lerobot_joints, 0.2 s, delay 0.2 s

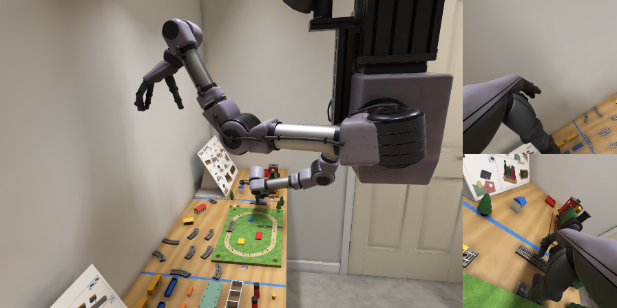R joints 5 25 69 -12 -77 96, 387 -585 884, -1 0 -100, -11 -99 0, 20, tips 16 23 108, 23 71 110, 5 44 74, -11 40 66, -27 37 59. L joints 80 -22 71 162 115 -172, 623 -33 1484, 0 0 -100, -100 0 0, 96, tips 15 12 123, 26 -105 124, 5 -106 125, -16 -106 122, -40 -102 103. Torso joints 790. Base. Camera 240 815 1606, 19 -93 -30, -98 -18 -5
{"right_j1.pos": 5.0, "right_j2.pos": 25.2, "right_j3.pos": 68.7, "right_j4.pos": -12.0, "right_j5.pos": -77.4, "right_j6.pos": 95.9, "right_grip.pos": 20, "right_thumb_x.pos": 15.6, "right_thumb_y.pos": 22.5, "right_thumb_z.pos": 108.4, "right_index_x.pos": 23.1, "right_index_y.pos": 70.8, "right_index_z.pos": 109.6, "right_middle_x.pos": 5.0, "right_middle_y.pos": 43.6, "right_middle_z.pos": 73.9, "right_ring_x.pos": -11.3, "right_ring_y.pos": 40.2, "right_ring_z.pos": 65.7, "right_little_x.pos": -27.0, "right_little_y.pos": 37.4, "right_little_z.pos": 59.5, "left_j1.pos": 80.0, "left_j2.pos": -22.2, "left_j3.pos": 71.1, "left_j4.pos": 162.2, "left_j5.pos": 115.2, "left_j6.pos": -172.2, "left_grip.pos": 100, "left_thumb_x.pos": 15.0, "left_thumb_y.pos": 11.9, "left_thumb_z.pos": 123.1, "left_index_x.pos": 25.9, "left_index_y.pos": -105.4, "left_index_z.pos": 124.4, "left_middle_x.pos": 5.0, "left_middle_y.pos": -106.2, "left_middle_z.pos": 125.3, "left_ring_x.pos": -16.1, "left_ring_y.pos": -106.3, "left_ring_z.pos": 121.7, "left_little_x.pos": -39.7, "left_little_y.pos": -102.0, "left_little_z.pos": 103.2, "t1.pos": 789.7, "forward.pos": 0.0, "left.pos": 0.0, "turn_left.pos": 0.0}

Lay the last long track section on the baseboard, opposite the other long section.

{"right_j1.pos": 6.7, "right_j2.pos": 23.7, "right_j3.pos": 63.4, "right_j4.pos": -13.9, "right_j5.pos": -73.5, "right_j6.pos": 96.8, "right_grip.pos": 21, "right_thumb_x.pos": 15.3, "right_thumb_y.pos": 22.2, "right_thumb_z.pos": 108.5, "right_index_x.pos": 22.8, "right_index_y.pos": 71.4, "right_index_z.pos": 109.7, "right_middle_x.pos": 5.0, "right_middle_y.pos": 43.7, "right_middle_z.pos": 73.5, "right_ring_x.pos": -11.4, "right_ring_y.pos": 40.0, "right_ring_z.pos": 65.6, "right_little_x.pos": -27.0, "right_little_y.pos": 37.4, "right_little_z.pos": 59.6, "left_j1.pos": 80.0, "left_j2.pos": -22.2, "left_j3.pos": 71.2, "left_j4.pos": 162.2, "left_j5.pos": 115.2, "left_j6.pos": -172.3, "left_grip.pos": 100, "left_thumb_x.pos": 15.0, "left_thumb_y.pos": 11.9, "left_thumb_z.pos": 123.1, "left_index_x.pos": 25.9, "left_index_y.pos": -105.4, "left_index_z.pos": 124.4, "left_middle_x.pos": 5.0, "left_middle_y.pos": -106.2, "left_middle_z.pos": 125.3, "left_ring_x.pos": -16.1, "left_ring_y.pos": -106.3, "left_ring_z.pos": 121.7, "left_little_x.pos": -39.7, "left_little_y.pos": -102.0, "left_little_z.pos": 103.2, "t1.pos": 789.7, "forward.pos": 0.0, "left.pos": 0.0, "turn_left.pos": 0.0}
